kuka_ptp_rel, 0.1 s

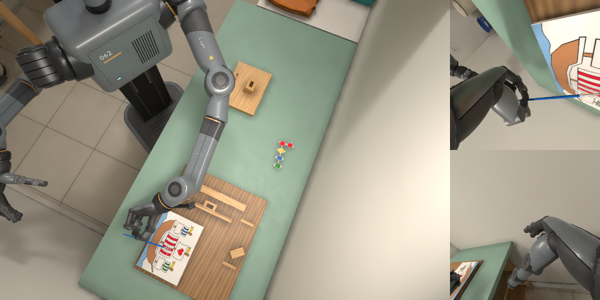R joints -48 6 64 134 -99 52 -140, 283 -505 911, 82 29 -49, 33 -94 -1, 96, tips 17 -13 122, 29 106 123, 6 107 125, -18 107 121. L joints 73 6 -80 52 -25 32 -18, 565 -337 857, 51 -86 -7, 78 43 47, 0, tips 17 -38 107, 24 -50 109, 6 -44 69, -13 -41 61. Torso joints 509. Camera 675 -83 1654, -19 17 -97, 63 78 1

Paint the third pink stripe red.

R: PTP_REL {A1 -0.01, A2 -0.05, A3 0.04, A4 -0.06, A5 0.14, A6 0.00, A7 -0.13}
L: PTP_REL {A1 0.00, A2 -0.17, A3 -0.14, A4 0.39, A5 -0.18, A6 -0.57, A7 0.24}
L: GRIP(0.4)
